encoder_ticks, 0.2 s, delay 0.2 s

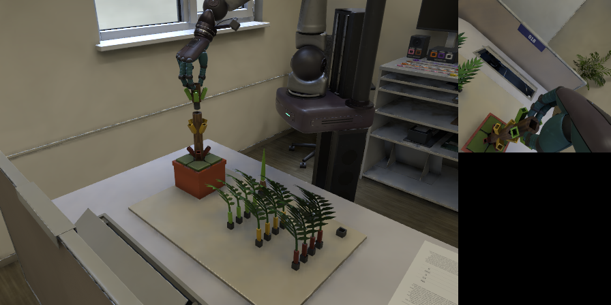R joints -45 2 -45 116 -143 -38 118, 459 79 375, -1 -2 -100, 80 60 -2, 22, tips 15 28 124, 24 65 125, 6 65 125, -10 43 56, -22 42 51. Torso joints 724. Base. Camera 575 1139 673, -18 -88 -45, -98 21 -1
1541,2072,1536,3373,423,1620,3388,22,15,28,124,24,65,125,6,65,125,-10,43,56,-22,42,51,724,0,0,2048

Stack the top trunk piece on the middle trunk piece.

1545,2077,1536,3379,449,1627,3366,7,16,44,120,22,57,123,6,56,122,-10,43,56,-21,41,52,724,0,0,2048
